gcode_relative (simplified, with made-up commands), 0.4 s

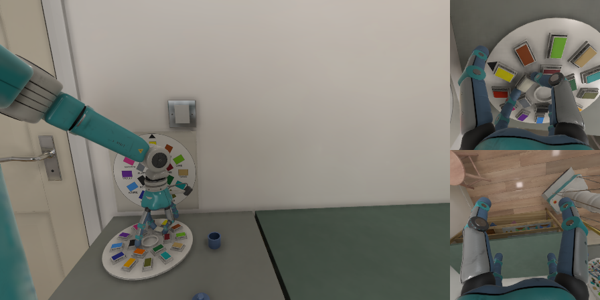R 360 -454 404, 0 0 -100, 0 100 0, 126, tips 0 -73 123, 72 0 123, 0 72 123, -72 0 123. L 343 598 24, -3 -1 -100, 36 -93 0, 28, tips 0 22 124, 75 0 121, 0 -19 122, -75 0 122. Base. Head 49 15. Camera 137 70 399, 64 73 -25, 75 -66 0

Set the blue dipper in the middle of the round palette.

T2 G91 G1 X0.1 Y-0.7 Z13.6 A0.0 B0.0 C0.0 S37.8
T2 M100 (thumb) 0.0 1.9 -0.1
T2 M100 (index) 16.0 0.0 -9.4
T2 M100 (middle) 0.0 -2.8 1.1
T2 M100 (ring) -17.8 0.0 -10.2
